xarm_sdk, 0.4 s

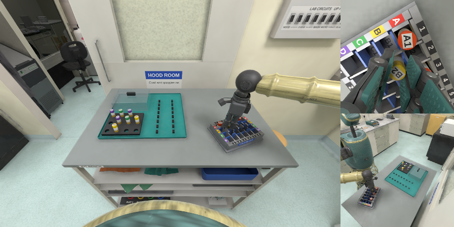R 632 -193 84, -1 1 -100, 97 -25 -1, 20. Head 11 42. Camera 133 15 553, 73 14 -66, 19 -98 0
arm.set_servo_cartesian([631.9, -192.9, 84.3, -179.5, -0.3, 75.3])
arm.set_gripper_position(149)
head.move(10.7, 41.6)

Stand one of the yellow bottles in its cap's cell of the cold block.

arm.set_servo_cartesian([631.6, -193.2, 79.5, -179.6, -0.3, 75.3])
arm.set_gripper_position(121)
head.move(10.8, 41.6)
